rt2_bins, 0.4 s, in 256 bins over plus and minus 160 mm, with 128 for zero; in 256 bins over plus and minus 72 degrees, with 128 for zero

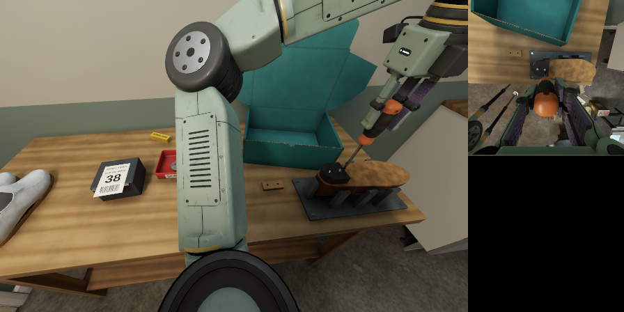R 503 -316 308, 3 -3 -100, 8 -100 3, 31. Base. Head -4 46. Camera 236 -5 499, 69 -5 -72, -7 -100 0

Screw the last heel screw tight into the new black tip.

0 128 128 129 128 128 141 209 128 128 128 128 128
